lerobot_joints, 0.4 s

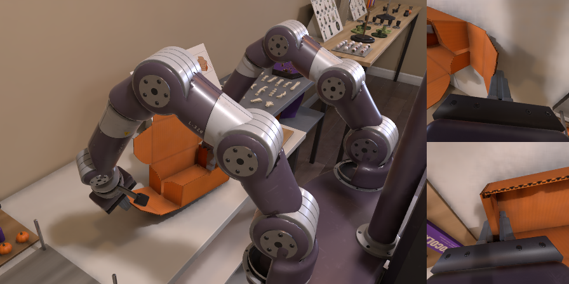R joints -8 40 14 97 15 26 -6, 485 -107 826, 6 12 -99, -1 99 12, 13. L joints 22 29 18 102 51 37 -60, 477 241 890, 25 -41 -88, -2 90 -43, 0. Torso joints 655. Base. Camera -140 624 1526, 55 -64 -53, -74 -67 4
{"right_j1.pos": -7.5, "right_j2.pos": 39.8, "right_j3.pos": 13.8, "right_j4.pos": 96.7, "right_j5.pos": 14.7, "right_j6.pos": 26.2, "right_j7.pos": -6.1, "right_grip.pos": 14, "left_j1.pos": 21.6, "left_j2.pos": 28.8, "left_j3.pos": 18.0, "left_j4.pos": 102.1, "left_j5.pos": 51.3, "left_j6.pos": 37.3, "left_j7.pos": -60.5, "left_grip.pos": 0, "t1.pos": 654.7, "forward.pos": 0.0, "left.pos": 0.0, "turn_left.pos": 0.0}

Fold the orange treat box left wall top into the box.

{"right_j1.pos": -11.6, "right_j2.pos": 41.0, "right_j3.pos": 12.7, "right_j4.pos": 96.1, "right_j5.pos": -0.6, "right_j6.pos": 26.4, "right_j7.pos": 11.2, "right_grip.pos": 0, "left_j1.pos": 6.8, "left_j2.pos": 24.0, "left_j3.pos": 10.9, "left_j4.pos": 107.4, "left_j5.pos": 28.3, "left_j6.pos": 30.9, "left_j7.pos": -27.9, "left_grip.pos": 0, "t1.pos": 654.7, "forward.pos": 0.1, "left.pos": -0.1, "turn_left.pos": 0.0}
